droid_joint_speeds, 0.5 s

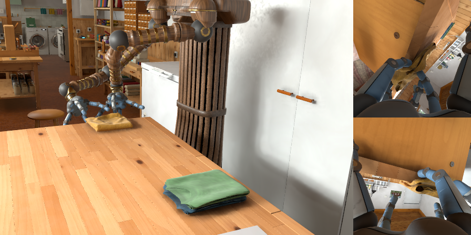R joints 36 45 -77 75 104 -67 -139, 680 66 864, -15 88 -45, -89 8 45, 195, tips 0 -151 152, 39 -4 183, 0 120 173, -79 0 179. L joints -14 86 -135 97 82 -109 76, 512 57 869, 35 82 -46, -83 50 26, 195, tips 0 151 152, 15 0 179, 0 -121 173, -33 0 179. Torso joints 373. Base. Camera 1270 1852 1440, -52 -81 -28, -84 53 3

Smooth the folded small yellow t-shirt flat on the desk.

[0.01, 0.00, 0.01, 0.00, 0.00, -0.01, 0.00, 0.00, 0.000, 0.000, 0.000, 0.002, -0.001, 0.000, 0.000, 0.000, 0.000, 0.000, 0.000, 0.000, 0.00, 0.00, 0.00, 0.00, 0.00, 0.00, -0.01, 0.00, 0.000, 0.000, 0.000, 0.000, 0.000, 0.000, 0.000, 0.000, 0.000, 0.000, 0.000, 0.000, 0.000, 0.000, 0.000, 0.000]
